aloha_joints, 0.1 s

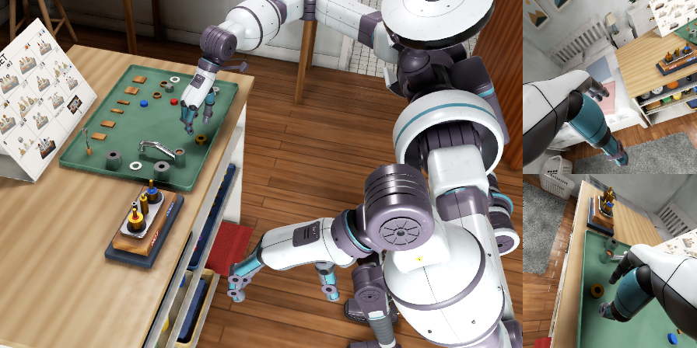R joints 114 54 -83 112 84 -55 2, 708 -122 896, 0 -1 -100, 56 83 -1, 28, tips 21 24 153, 22 92 154, 9 54 92. L joints 15 78 72 104 87 -108 3, 451 679 1228, 1 0 -100, -100 0 -1, 119, tips 21 14 152, 30 -130 154, 6 -130 154. Torso joints 351. Camera 505 1171 1927, 0 -73 -68, -100 -6 6
[0.269, 1.363, 1.254, 1.818, 1.524, -1.879, 0.054, 1.00, 0.021, 0.014, 0.152, 0.030, -0.130, 0.154, 0.006, -0.130, 0.154, 1.984, 0.948, -1.447, 1.954, 1.459, -0.960, 0.028, 0.24, 0.021, 0.024, 0.153, 0.022, 0.092, 0.154, 0.009, 0.054, 0.092, 0.351]

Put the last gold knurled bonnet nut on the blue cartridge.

[0.269, 1.363, 1.254, 1.818, 1.525, -1.879, 0.055, 1.00, 0.021, 0.014, 0.152, 0.030, -0.130, 0.154, 0.006, -0.130, 0.154, 1.974, 0.947, -1.446, 1.958, 1.458, -0.949, 0.027, 0.24, 0.022, 0.024, 0.153, 0.021, 0.092, 0.154, 0.009, 0.054, 0.092, 0.351]
